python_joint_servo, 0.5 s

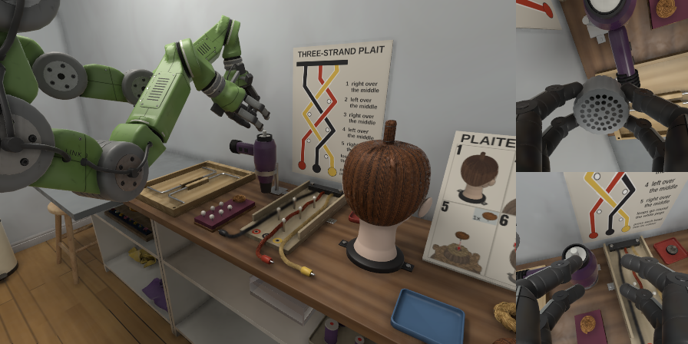R joints -25 -15 64 82 7 -102 147, 602 -65 277, 77 -9 -64, -13 -99 -1, 40, tips 18 -28 147, 18 28 146, -18 28 147, -18 -28 147. L joints -11 52 13 59 116 149 116, 693 88 269, 19 0 -98, -96 22 -18, 38, tips 19 27 145, 18 -28 146, -18 -28 146, -18 27 146. Torso joints 691. Base. Camera 47 -635 419, 65 67 -35, 71 -71 -4
right.servo_j([-0.444, -0.269, 1.111, 1.424, 0.125, -1.779, 2.557])
right.gripper.move(0.040)
right.move_thumb(0.018, -0.028, 0.147)
right.move_index(0.018, 0.028, 0.146)
right.move_middle(-0.018, 0.028, 0.147)
right.move_ring(-0.018, -0.028, 0.147)
left.servo_j([-0.194, 0.913, 0.226, 1.024, 2.033, 2.604, 2.022])
left.gripper.move(0.038)
left.move_thumb(0.019, 0.027, 0.145)
left.move_index(0.018, -0.028, 0.146)
left.move_middle(-0.018, -0.028, 0.146)
left.move_ring(-0.018, 0.027, 0.146)
torso.move(0.691)
base.move(0.000, 0.000, 0.000)

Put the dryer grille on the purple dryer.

right.servo_j([-0.365, -0.507, 1.163, 1.676, 0.286, -1.796, 2.394])
left.servo_j([-0.340, 1.247, -0.014, 0.707, 2.163, 2.484, 2.282])
left.gripper.move(0.023)
left.move_thumb(0.017, 0.000, 0.134)
left.move_index(0.022, 0.011, 0.128)
left.move_middle(-0.014, 0.011, 0.128)
left.move_ring(-0.014, -0.011, 0.128)
